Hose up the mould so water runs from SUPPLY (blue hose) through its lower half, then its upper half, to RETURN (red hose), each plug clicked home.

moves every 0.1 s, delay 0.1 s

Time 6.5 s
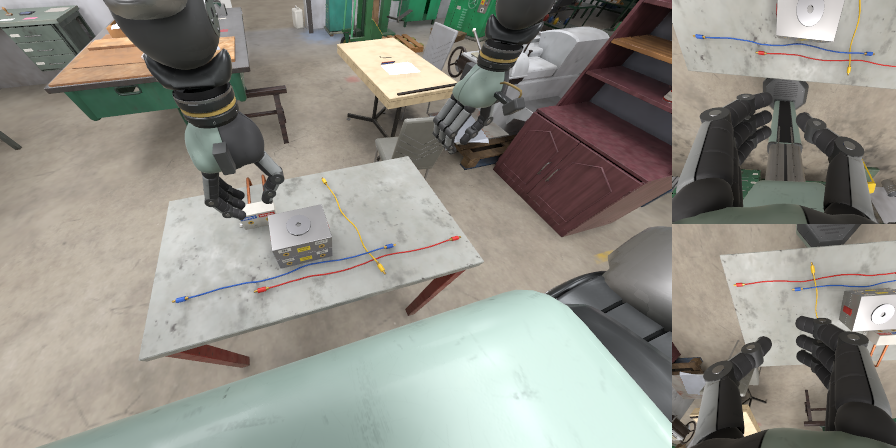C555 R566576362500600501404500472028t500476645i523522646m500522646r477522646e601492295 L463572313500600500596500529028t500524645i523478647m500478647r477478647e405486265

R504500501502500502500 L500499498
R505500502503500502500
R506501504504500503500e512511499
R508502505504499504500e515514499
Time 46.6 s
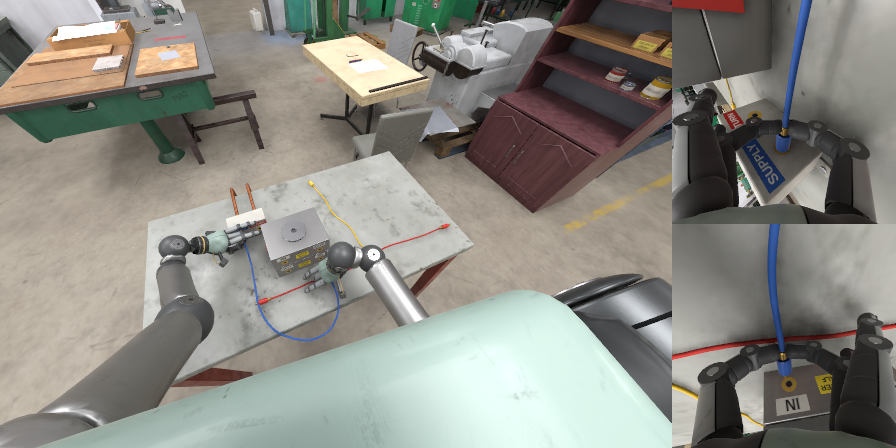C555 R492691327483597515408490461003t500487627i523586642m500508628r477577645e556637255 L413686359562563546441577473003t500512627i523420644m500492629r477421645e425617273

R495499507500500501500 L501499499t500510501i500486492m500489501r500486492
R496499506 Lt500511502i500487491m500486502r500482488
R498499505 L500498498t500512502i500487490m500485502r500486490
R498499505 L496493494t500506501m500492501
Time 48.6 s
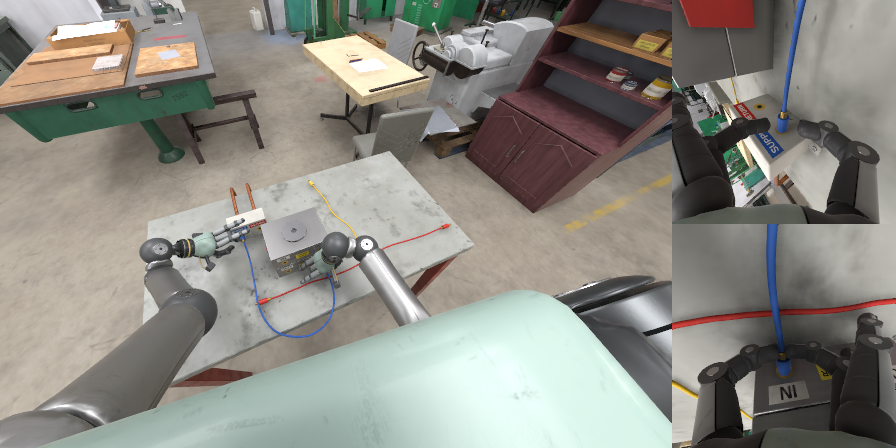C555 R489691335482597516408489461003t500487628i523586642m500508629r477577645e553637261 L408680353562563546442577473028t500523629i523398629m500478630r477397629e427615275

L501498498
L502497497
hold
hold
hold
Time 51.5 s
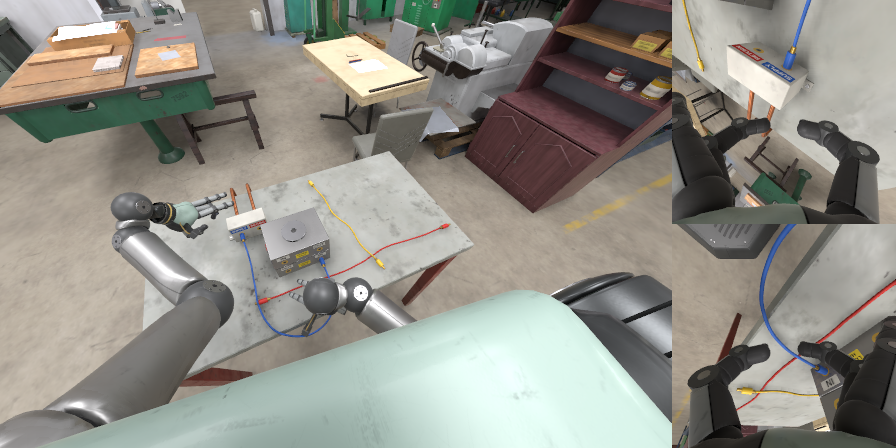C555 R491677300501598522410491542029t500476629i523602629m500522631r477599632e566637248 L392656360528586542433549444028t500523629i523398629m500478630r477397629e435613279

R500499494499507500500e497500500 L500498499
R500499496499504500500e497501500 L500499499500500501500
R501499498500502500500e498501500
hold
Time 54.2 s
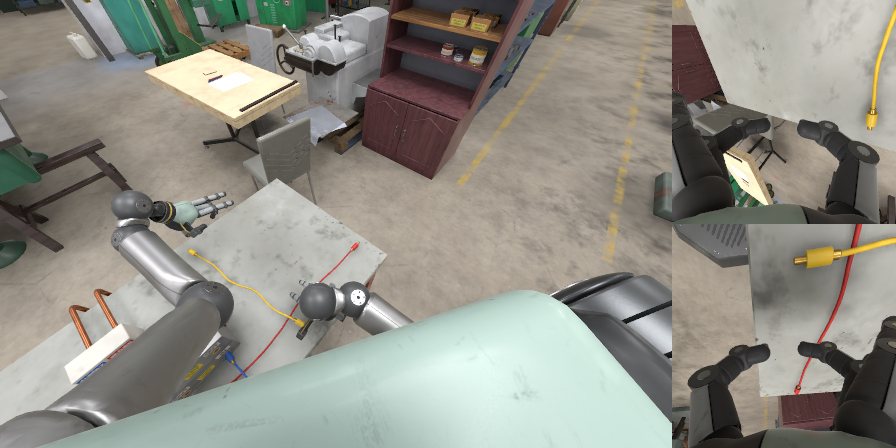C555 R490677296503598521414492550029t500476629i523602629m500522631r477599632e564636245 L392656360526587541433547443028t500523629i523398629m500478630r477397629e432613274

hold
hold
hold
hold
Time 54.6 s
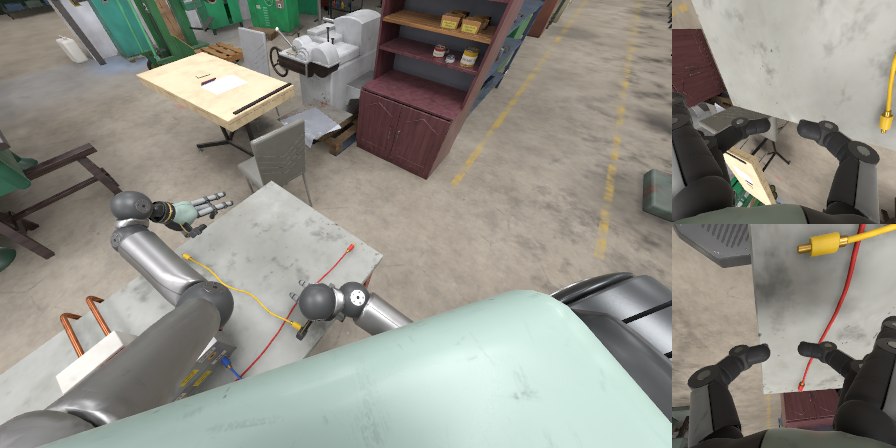C555 R491677298503598522414492550029t500476629i523602629m500522631r477599632e566637249 L392656361527587542433548443028t500523629i523398629m500478630r477397629e435613280

hold
hold
hold
hold
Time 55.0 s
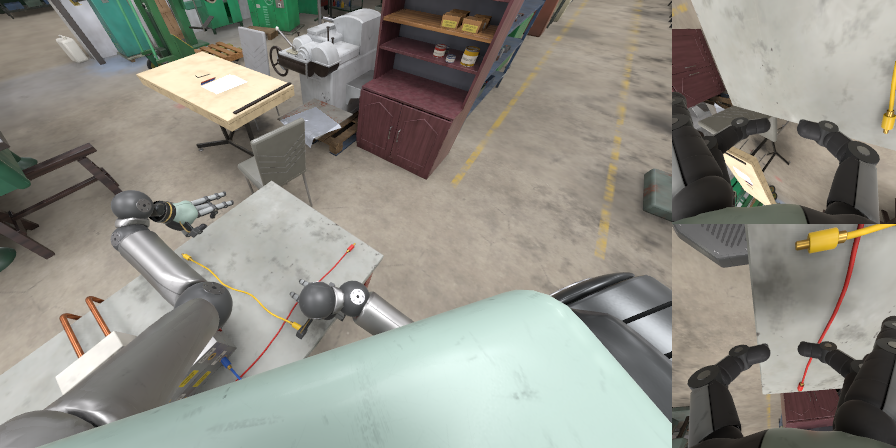C555 R491677297503598522414492551029t500476629i523602629m500522631r477599632e565637248 L392656361527587542433548443028t500523629i523398629m500478630r477397629e434613278

hold
R499495499500503500500 L500495499
R499491500500506500500 L500493499499499501500
R496493500499510500500 L499492498498498502500
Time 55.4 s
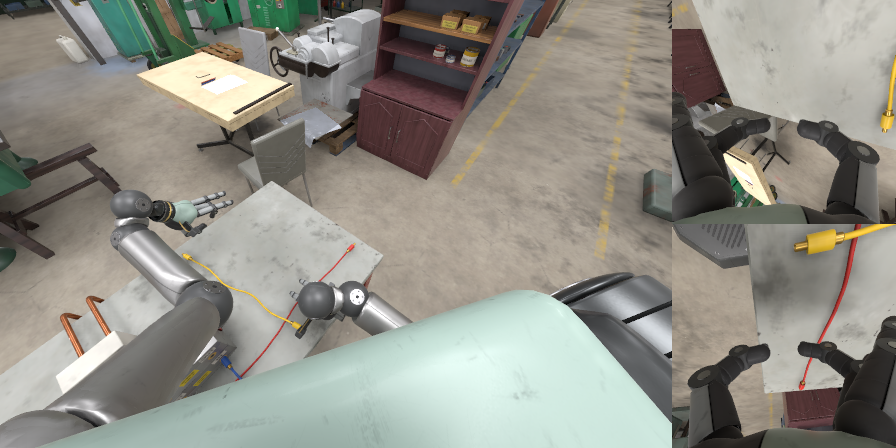C555 R491675298504598521416492554029t500476629i523602629m500522631r477599632e564637248 L392655361526587542433547442028t500523629i523398629m500478630r477397629e435613279

R493497499499514500500 L498494495498497503500
R490502498499516500500 L495501493497497503500
R488507498499518499500 L492508492496496504500
R486510498499518499500 L489514491496495505500
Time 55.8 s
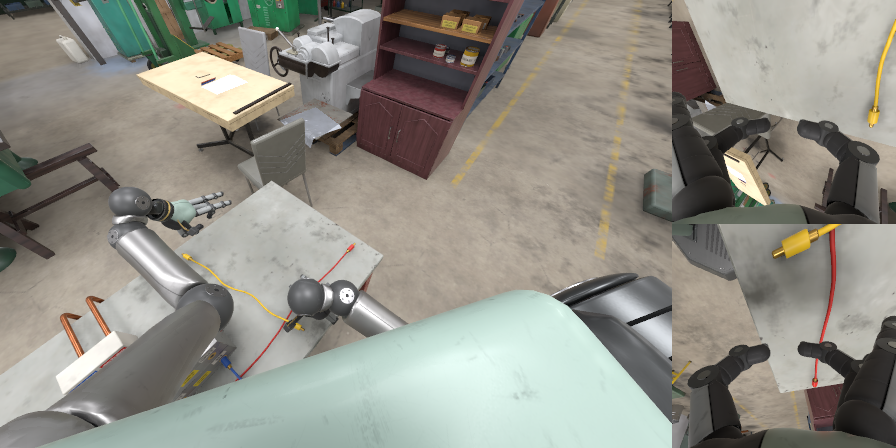C555 R486676297510598518431493572029t500476629i523602629m500522631r477599632e559637251 L389655359519590539434541437028t500523629i523398629m500478630r477397629e433615276

R484511497499518500500 L487518489495495505500
R482511496499518501500 L486518488495495505500
R478512494498518501500 L485517488495494505500
R476513494498518500500 L485516488494494505500
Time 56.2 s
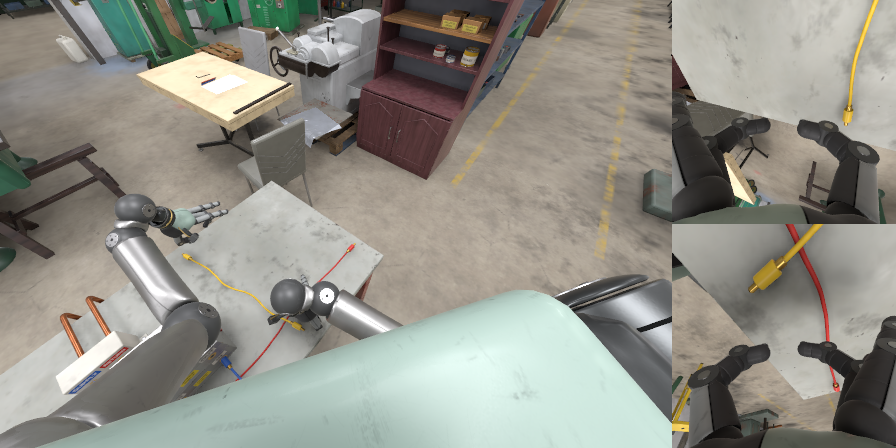C555 R480681296514598514451494587029t500476629i523602629m500522631r477599632e554637255 L384663354510594533436532430028t500523629i523398629m500478630r477397629e428620270

R475514493499518500500 L484516488494494506500
R480509494499518501500 L484517488494494506500
R486503495499519501500 L484516488494494505500
R491498495499519501500 L485514488494494505500
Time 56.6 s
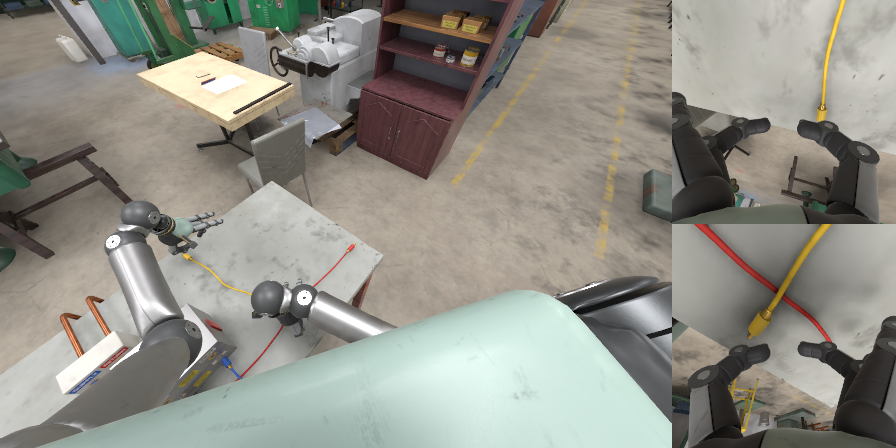C555 R469686293517598507481497598029t500476629i523602629m500522631r477599632e543636259 L375672348499597523442518421028t500523629i523398629m500478630r477397629e418623261

R495496495499518501500 L486512490494494505500
R497495495499518501500 L488512491494495504500
R497495495499518501500 L489511492495495504500
R497495495499518501500 L491512494496496504500
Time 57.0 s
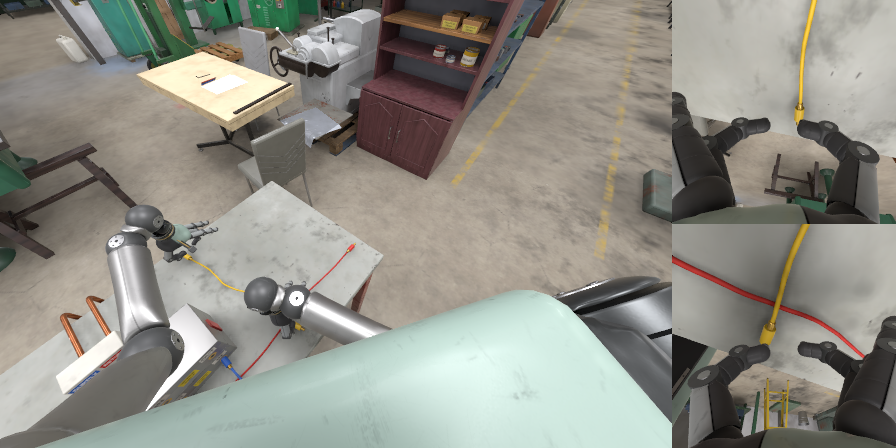C555 R467685292517598501505498600029t500476629i523602629m500522631r477599632e541636258 L369677345492599515447508415028t500523629i523398629m500478630r477397629e412622259

R498495496499518501500 L493514495496496503500
R499497496499517501500 L496514496497497502500
R499500496499516501500 L498512498498498501500
R499504497500513500500 L500510499499499501500
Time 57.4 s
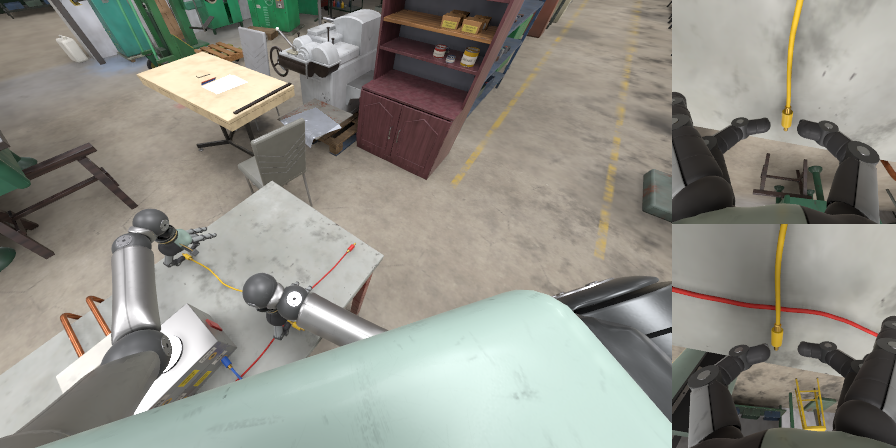C555 R466683290515599495534500594029t500476629i523602629m500522631r477599632e539636257 L366684343487599508452501412028t500523629i523398629m500478630r477397629e407621258

R500507498500511500500 L500507499
R501508498500507501500 L501505499
R501508498500504501500 L502503499500500500500
R501505499
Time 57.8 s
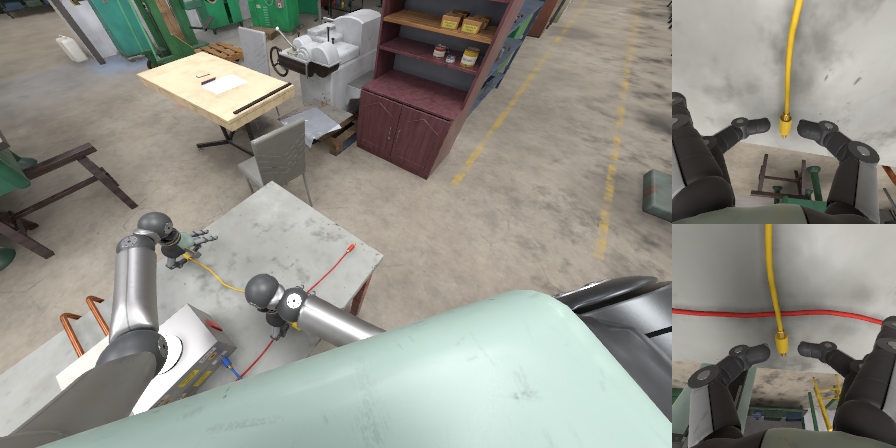C555 R465686289514599493545500589029t500476629i523602629m500522631r477599632e539636256 L366687343486599508452500412028t500523629i523398629m500478630r477397629e406620257

hold
R501500500500500500500
hold
hold
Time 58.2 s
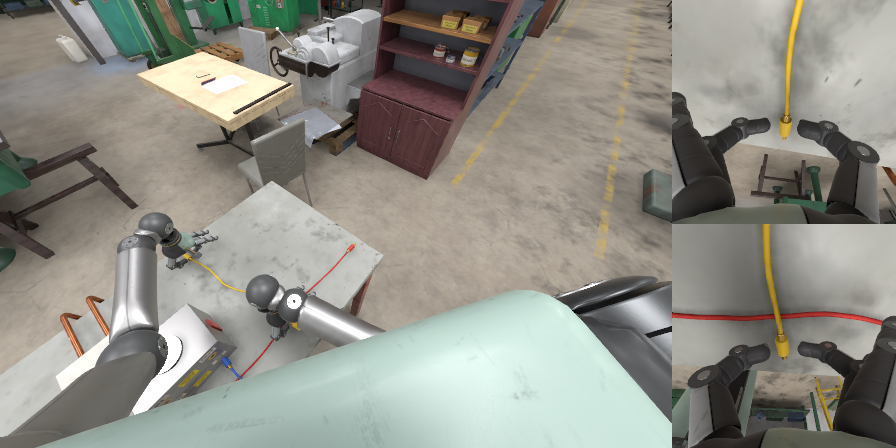C555 R465688289514599493546500589029t500476629i523602629m500522631r477599632e539636256 L366687343486599508452500412028t500523629i523398629m500478630r477397629e406620257

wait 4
R502499499 L502499500
hold
hold
hold
R501505499r500503497 L498504501
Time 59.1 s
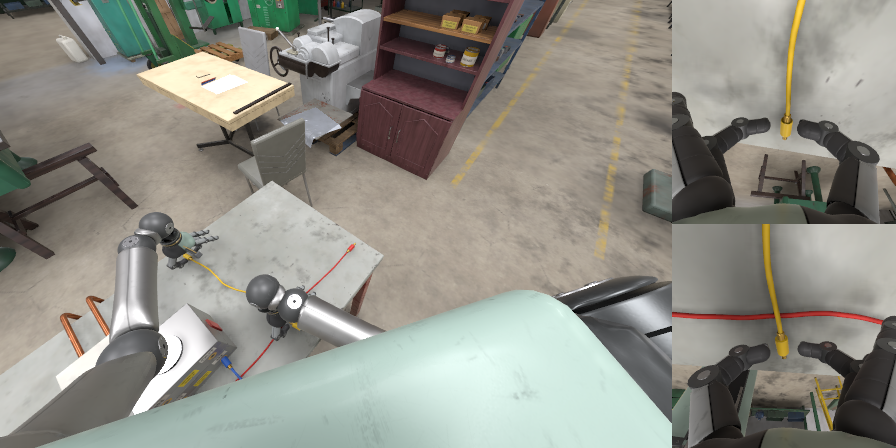C555 R465687289514599493546500589029t500476629i523602629m500522631r477599632e539636256 L366688343486599508452500412028t500523629i523398629m500478630r477397629e406620257

R500510500500499500500t500503499i500499501m500494498r500503498 L494511503t500497499i500501501m500505498r500501501
R499513500500498500500t500501501i500500499m500498500r500504497 L493515503500499500500t500499500i500499500m500501500r500501500
R499513500500498500500t500504500m500496500 L495515502t500496500m500504500
R500510500t500504501i500501499m500498501 L498511500t500499500m500501500
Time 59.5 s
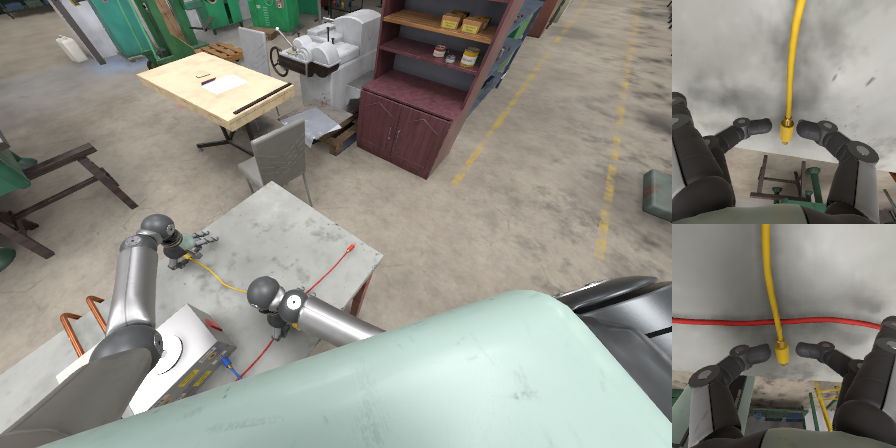C555 R465691289515599493544500590024t500477628i523602630m500519630r477601631e539636257 L364692344487599508453500412024t500522628i523398629m500480629r477398630e404618260

R501506500t500503498i500500501m500493497r500500499 L501506499t500494497i500503502m500511495r500500499
R502502499t500499500i500501500m500499500r500501499 Lt500499500i500500499m500502500r500496496
R502501499t500499500m500499500 Lt500498500i500501500m500503500r500496496
Rt500505498i500497502m500492497r500501499 Lt500493498i500502502m500509497r500497498
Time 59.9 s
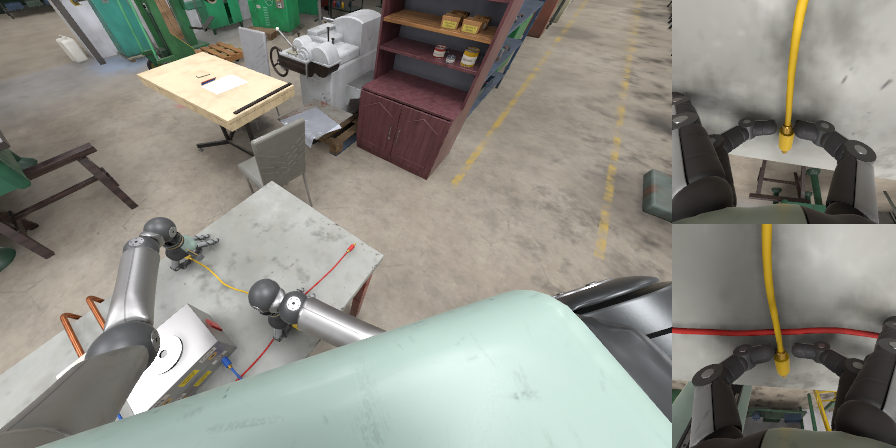C555 R465695289515599493543500590018t500480628i523603629m500515629r477599632e539636257 L363695345487599508453501412015t500519627i523399630m500486628r477403634e403617261

Rt500510495i500494505m500485492r500498502 L501501499499500501500t500490496i500505505m500514493r500501501
Rt500516492i500494506m500478486r500495504 Lt500486493i500508506m500520488r500504503
Rt500516491i500494505m500479486r500493505 L501500498t500485491m500520487r500506505
Rt500515492i500494505m500481488r500493505 Lt500485492i500506505m500520487r500506505
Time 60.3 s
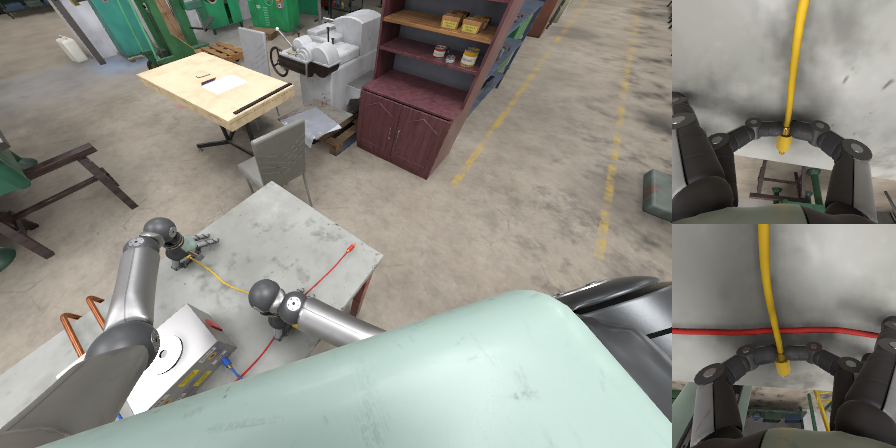C555 R465695289515599494543499590004t500485626i523602630m500507626r477596635e539636257 L363695345487599509453501412004t500514626i523399630m500492626r477404635e403617260

Ri500491507m500480488r500493505 Lt500485491i500506505m500521486r500506504
R501500499t500515492i500490508m500479487r500493504 Lt500484491m500522485r500504503
Rt500516491i500490508m500478485r500493504 L501499498m500523484
R501497498t500517490m500477484r500495503 L501497497i500506505r500502501
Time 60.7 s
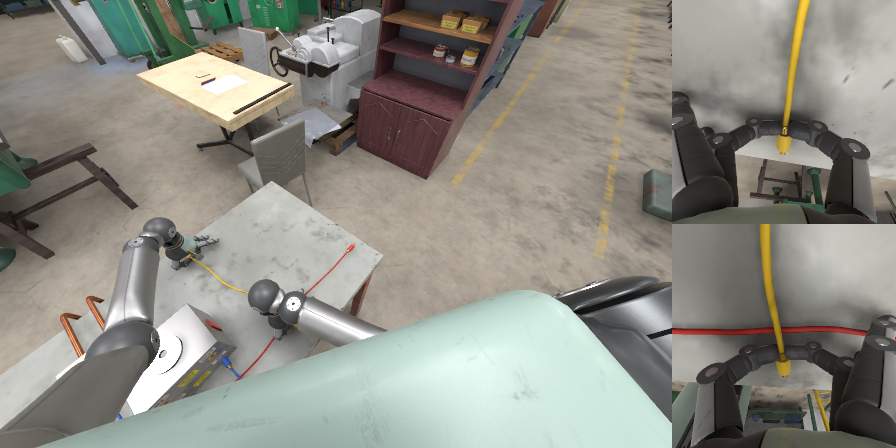C555 R464694290515599494544499590003t500486627i523598633m500507627r477591639e539636258 L362695345487599509453502412003t500512627i523400631m500492628r477409639e403617260

R501493498r500493504 L501492497
R501486498 L502485498t500484490i500506505m500525482
R501480499 L502480499i500506505r500503502
R502481499t500517489m500475482r500497501 L502480499i500507505r500505503
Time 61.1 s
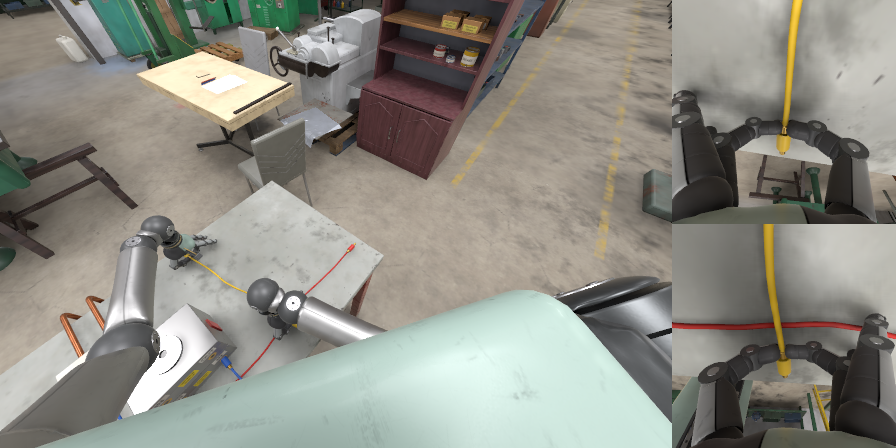C555 R465691289515599494543499590003t500488627i523590639m500508628r477583643e539636257 L363692344486599508453500412002t500511627i523405636m500491629r477411640e404618259

R502486499 L502485499
Rr500497501 L501492499
hold
R501499500
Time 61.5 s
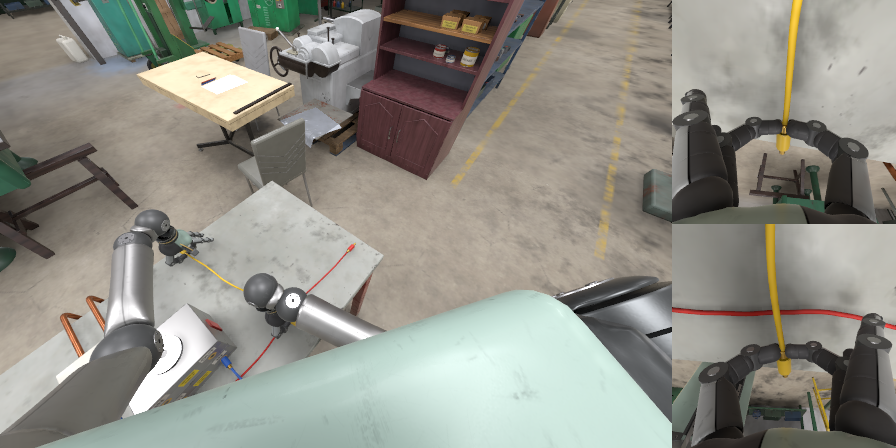C555 R465685289515599493543500590003t500488628i523589640m500508629r477580644e538636257 L363686344486599508453500412002t500511628i523411640m500491629r477416643e404618259

hold
R501498499500499501500 L501498499
R501495499500497501500e497500497 L502495499
R501491499501494500500e496499498 L502491499500501501500
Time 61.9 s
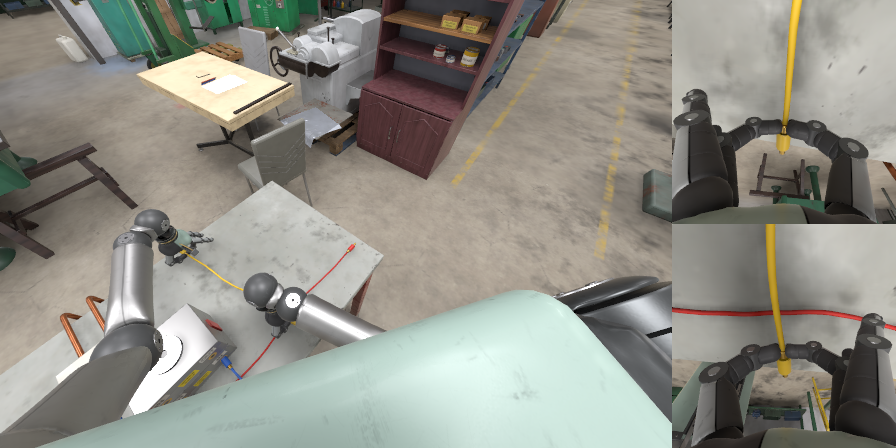C555 R465685289514599493543500590003t500488628i523589640m500508629r477579644e539636256 L363686344486599507453500412002t500511628i523411640m500491629r477416643e404618259

R501492498501491500500 L504489499501502501500
R501495497501488500500 L505487498501502501500
R502497496501484501500 L507484496501503501500
R503498497501483501500 L511483496501504502500
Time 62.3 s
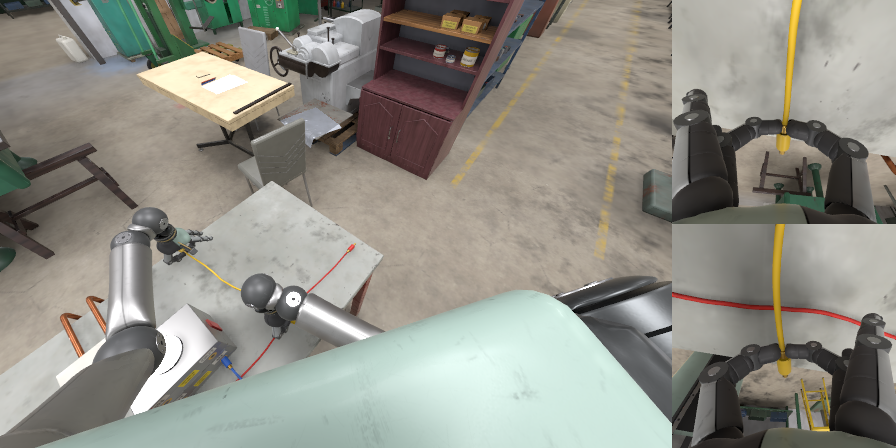C555 R465682289515599497528499596003t500488628i523589640m500508629r477579644e539636256 L364681344485598509451500413002t500511628i523411640m500491629r477416643e407620258

R503499497501483501500 L515482495501505503500
R503498497501482501500 L516480494502505503500
R503495497502482502500 L518479493503506503500
R503493498502482502500 L519479493503507504500
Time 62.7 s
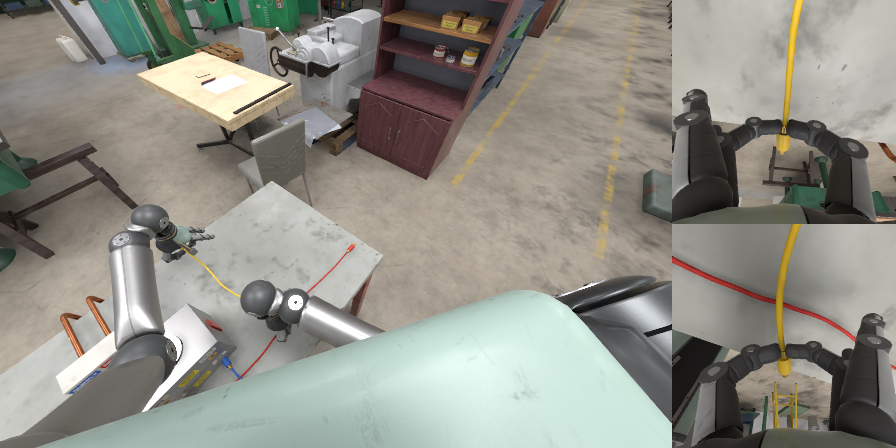C555 R465682288514599501504498600003t500488628i523589640m500508629r477579644e540636255 L369675343482598512445501417002t500511628i523411640m500491629r477416643e411623255

R504492498502482502500 L520479493503507504500
R504491497502483501500 L519479493503507504500
R505490497502483501500 L520479493503508504500
R505489498502483502500 L519479493503508504500
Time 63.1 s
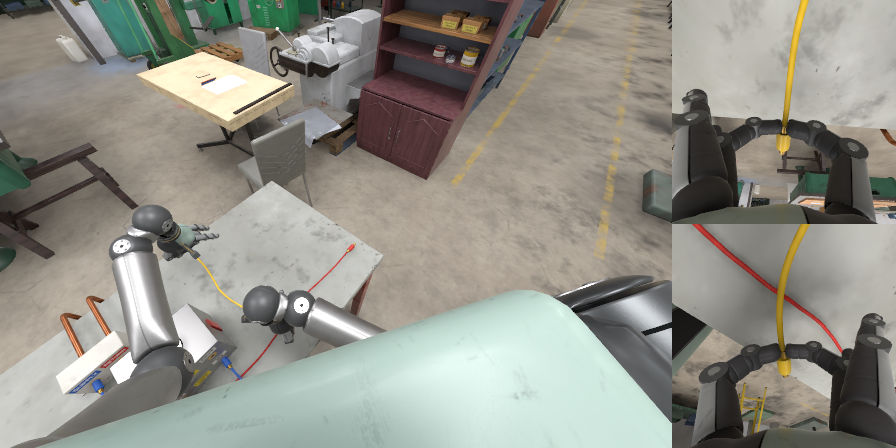C555 R466678287510599508474494596003t500488628i523589640m500508629r477579644e544637255 L378664340478595520435501424002t500511628i523411640m500491629r477416643e421629250

R506487497502482502500 L519479492504507505500
R507487497502482502500 L520479492504507505500
R509486497503483502500 L520480492503507504500
R510485496503483503500 L520481492503507504500
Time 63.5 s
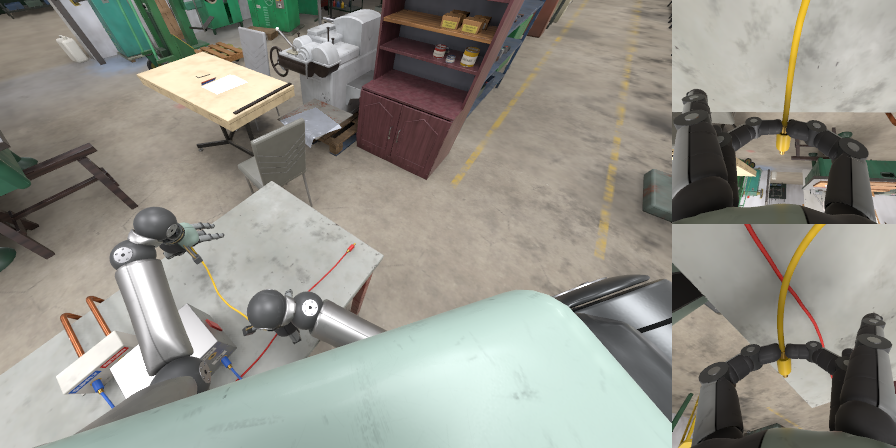C555 R468674287504599512452491587003t500488628i523589640m500508629r477579644e547637253 L385657337475593528428501431002t500511628i523411640m500491629r477416643e426632247

R512483495503483503500 L519484492503507503500
R514482494503483503500e512500484 L517485492502506503500
R515480493503483503500 L516487493502505503500
R517478492503483502500 L515489494502505502500
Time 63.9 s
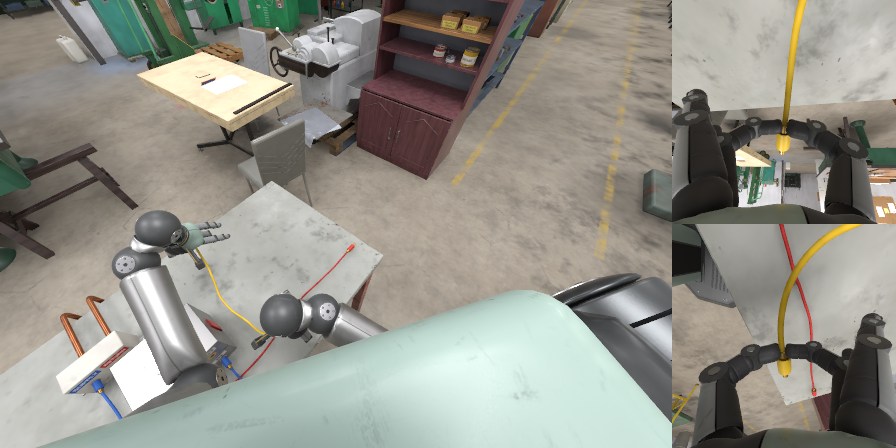C555 R472666285496598517432485571003t500488628i523589640m500508629r477579644e553637248 L392649334473590534421500439002t500511628i523411640m500491629r477416643e434634244

R517478491504484502500 L513491494501504502500
R515481491503486502500 L512493495501503502500
R512485493502488501500 L509494497501503501500
R509488494502490501500 L507495497501503501500
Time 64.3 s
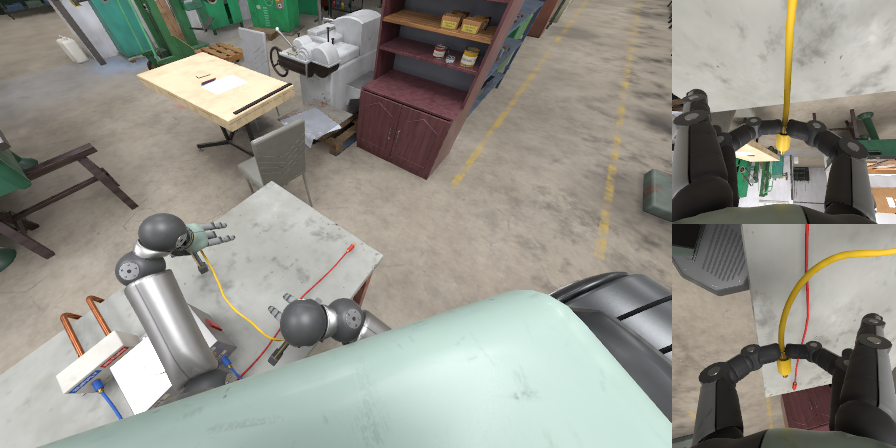C555 R479657282488597520417479552003t500488628i523589640m500508629r477579644e560636240 L398646332473588538417499444002t500511628i523411640m500491629r477416643e439634242

R505493496502493501500 L505497498
R502497498501496500500
R501499499 L501499499500501500500
L501499499
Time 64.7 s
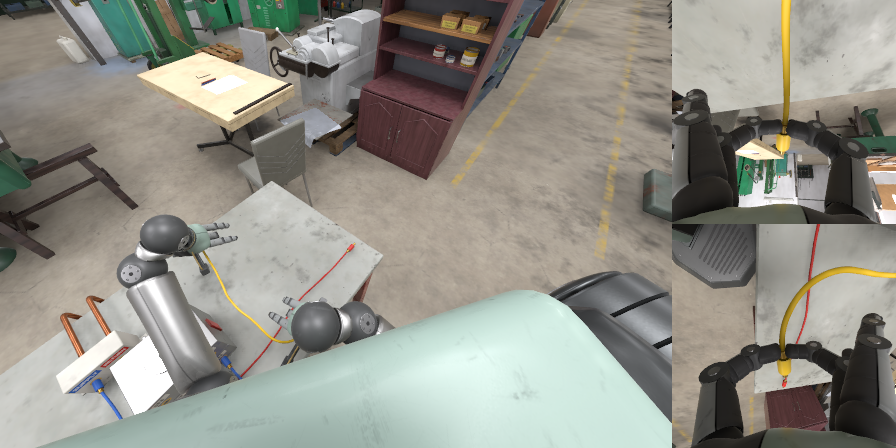C555 R481654280484597520412477542003t500488628i523589640m500508629r477579644e562636237 L400644332473588539416498446002t500511628i523411640m500491629r477416643e440635242

hold
hold
hold
B499502507
B496506520
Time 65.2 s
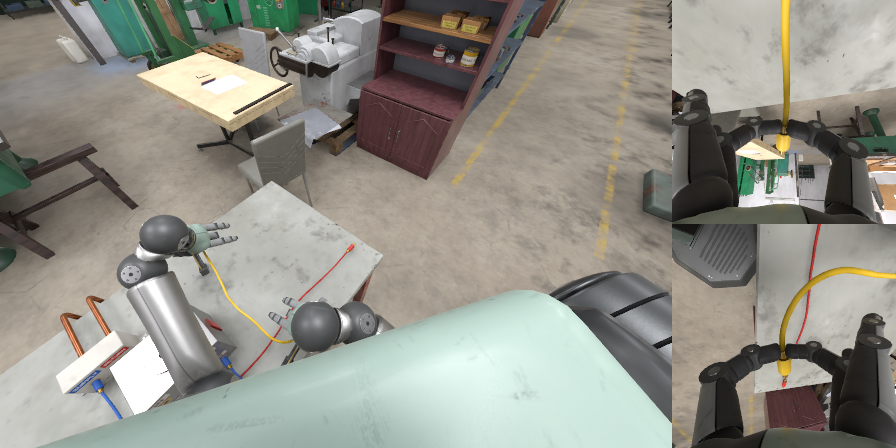C555 R481654280485597520412477542003t500488628i523589640m500508629r477579644e562636237 L400644332473588540415498447002t500511628i523411640m500491629r477416643e441635242

B492511534
L498499497501500500500 B489515547
B486518558
B484519566
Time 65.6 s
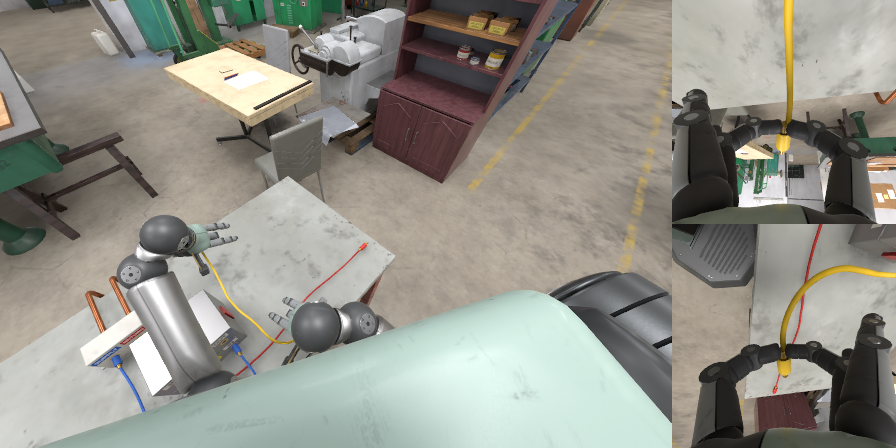C555 R481654280484597520412477542003t500488628i523589640m500508629r477579644e561636236 L400644331473588540415498447002t500511628i523411640m500491629r477416643e440635240

B483520570
B483522573
B483522572
L500499499 B484520569
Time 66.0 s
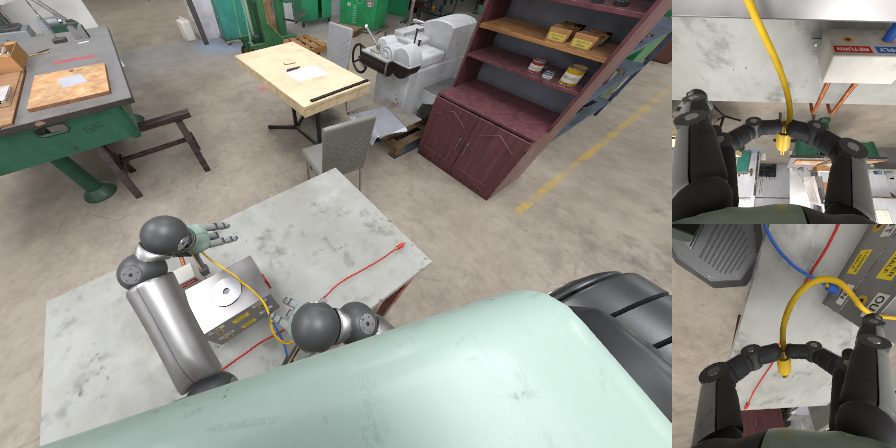C555 R481654280485597520412477542003t500488628i523589640m500508629r477579644e562636237 L400644332473588540415498447002t500511628i523411640m500491629r477416643e441635241

B485518564
B487515553
B490512541
B494509529
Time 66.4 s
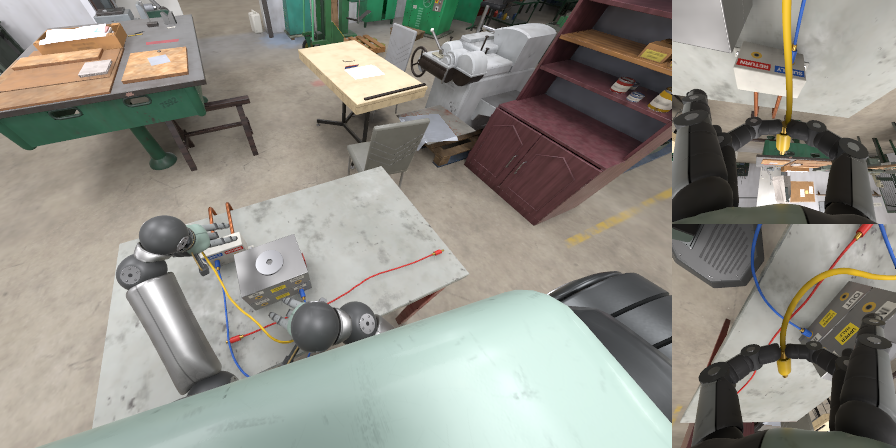C555 R482654280485597520412478542003t500488628i523589640m500508629r477579644e563636238 L400644332474588540415499447002t500511628i523411640m500491629r477416643e442635242

B497505514
hold
hold
hold
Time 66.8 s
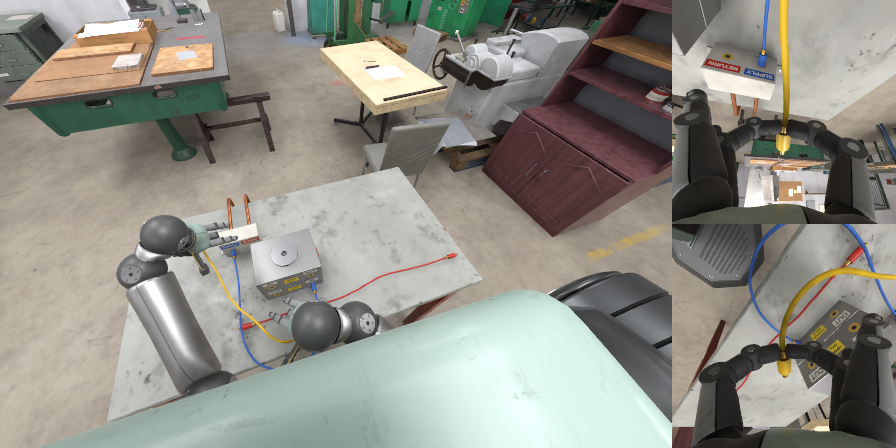C555 R482654281485597520412478542003t500488628i523589640m500508629r477579644e562636237 L400644332473588540415499447002t500511628i523411640m500491629r477416643e441635242

hold
hold
hold
hold
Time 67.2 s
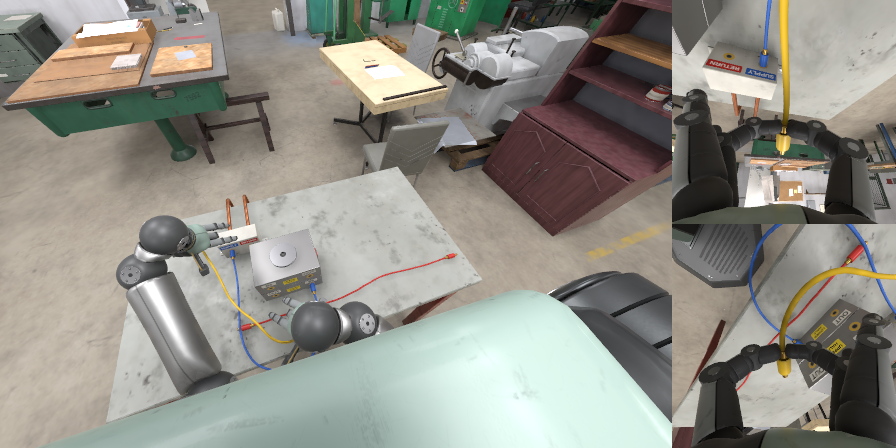C555 R481654280485597520412477542003t500488628i523589640m500508629r477579644e562636237 L400644332473588540415498447002t500511628i523411640m500491629r477416643e441635241

hold
hold
R499496500500497500500 L501496499
R496496500500494499500 L500495498500501500500
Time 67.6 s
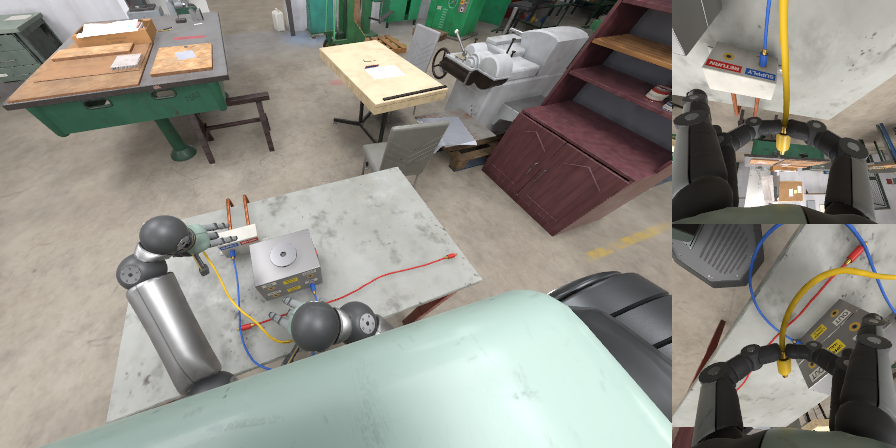C555 R481654280485597520412478541003t500488628i523589640m500508629r477579644e562636237 L400644332473588540415498447002t500511628i523411640m500491629r477416643e441635241

R490509501501491498500 L499502497
R484524503501487498500 L498512497500502500500
R480531504501484497500 L498519497500504499500
R477531504501483497500 L497521496500505499500
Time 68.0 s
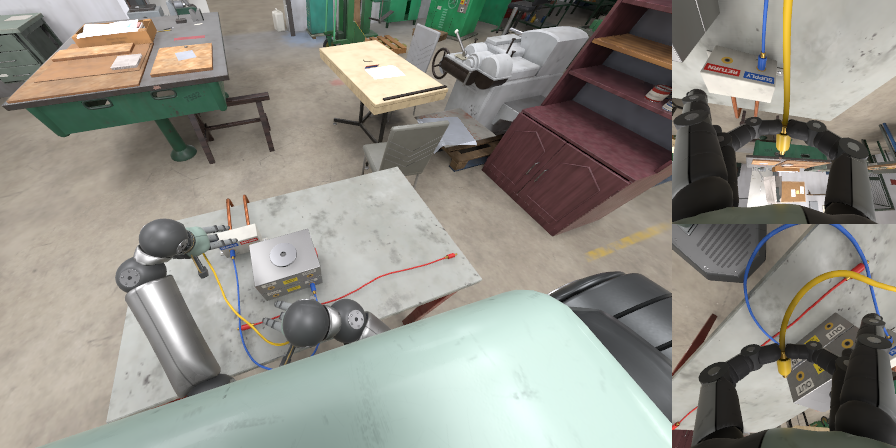C555 R476660281485597518406480526003t500488628i523589640m500508629r477579644e559636239 L399647331474588541414499449002t500511628i523411640m500491629r477416643e441635240

R476531505501482498500 L497524495499507499500
R475530507501481498500 L498525495499508499500
R476529508502481498500 L499524496500508498500
R479526508502482498500 L499521496500507499500
